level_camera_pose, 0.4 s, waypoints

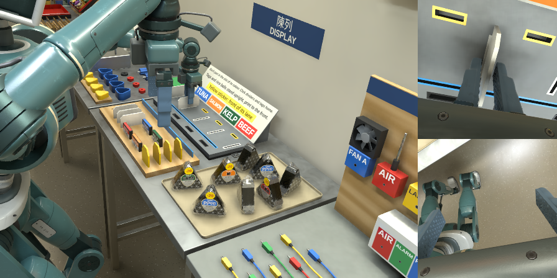R -67 312 652, 0 100 0, 25 0 -97, 110. L -33 671 1452, 0 100 0, 50 0 -87, 16. Base. Camera 725, 3 50 86, 100 -7 0
R483578413500600500525500403110 L492668613500600500550500413016 B500500500

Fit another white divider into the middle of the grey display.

L488658611500600500550500413016
